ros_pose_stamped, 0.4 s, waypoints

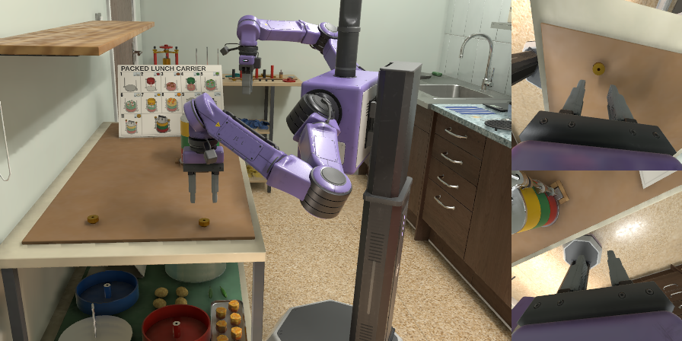R 436 -147 232, 0 1 -100, 29 -96 -1, 39. L 258 469 78, 1 -1 -100, 86 50 0, 42. Base. Camera -309 1432 536, 38 -86 -33, -91 -41 2
right_pose: {position: {x: 0.4364, y: -0.1471, z: 0.2315}, orientation: {x: -0.989, y: -0.147, z: -0.002, w: 0.003}}
right_gripper: {position: 0.0394}
left_pose: {position: {x: 0.2578, y: 0.4689, z: 0.0781}, orientation: {x: 0.498, y: 0.867, z: -0.003, w: 0.006}}
left_gripper: {position: 0.0420}
base: {forward: 0.0000, left: 0.0000, turn_left: 0.000}

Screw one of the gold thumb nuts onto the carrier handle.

right_pose: {position: {x: 0.4367, y: -0.1466, z: 0.2313}, orientation: {x: -0.989, y: -0.147, z: -0.002, w: 0.003}}
left_pose: {position: {x: 0.2477, y: 0.4863, z: 0.0601}, orientation: {x: 0.495, y: 0.869, z: 0.003, w: -0.002}}
